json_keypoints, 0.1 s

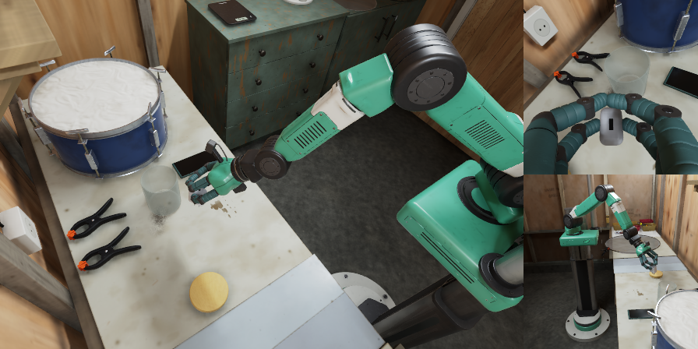R 501 548 193, 52 51 -69, 57 -81 -18, 0, tips 18 -9 140, 18 2 138, -18 19 146, -18 -19 146. Camera 72 731 842, 45 -43 -78, -57 -82 12
{"arm": {"points": [439.3, 486.5, 274.8, 495.6, 556.2, 194.3, 506.9, 540.0, 190.7], "thumb": [18.4, -8.7, 139.9], "index": [18.4, 2.3, 137.9], "middle": [-18.4, 18.8, 145.5], "ring": [-18.4, -18.5, 145.6]}}

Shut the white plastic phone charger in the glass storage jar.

{"arm": {"points": [489.1, 507.1, 279.0, 535.9, 584.9, 198.6, 557.8, 559.4, 193.9], "thumb": [18.4, -19.8, 143.9], "index": [18.4, 16.3, 144.4], "middle": [-18.4, 9.3, 142.5], "ring": [-18.4, -9.5, 142.6]}}
